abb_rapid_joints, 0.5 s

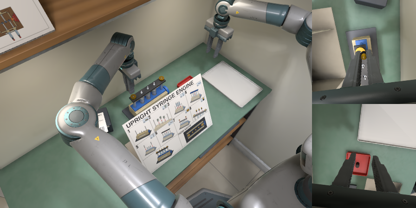R joints 108 38 -110 74 -74 85 -68, 719 -325 219, 0 0 -100, -98 -18 0, 38. L joints 102 24 -99 75 -78 89 -29, 713 144 215, -1 0 -100, 98 19 -1, 12. Torso joints 685. Base. Camera 138 333 977, 49 -27 -83, -49 -87 0
T_ROB_R: MoveAbsJ [107.7,38.2,-109.9,73.9,-74.3,85.4,-67.9], vmax, fine, tool0;
T_ROB_R: g_MoveTo 38.4;
T_ROB_L: MoveAbsJ [102.0,23.6,-99.4,74.5,-78.1,88.8,-29.4], vmax, fine, tool0;
T_ROB_L: g_MoveTo 12.3;
Set_torso [685.2];
Set_base [0.0,0.0,0.0];

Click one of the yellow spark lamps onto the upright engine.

T_ROB_R: MoveAbsJ [107.8,38.2,-109.8,73.9,-74.3,85.3,-67.9], vmax, fine, tool0;
T_ROB_L: MoveAbsJ [100.6,8.9,-98.0,62.6,-77.8,89.2,-26.4], vmax, fine, tool0;
T_ROB_L: g_MoveTo 0.0;
Set_base [0.1,-0.1,0.0];
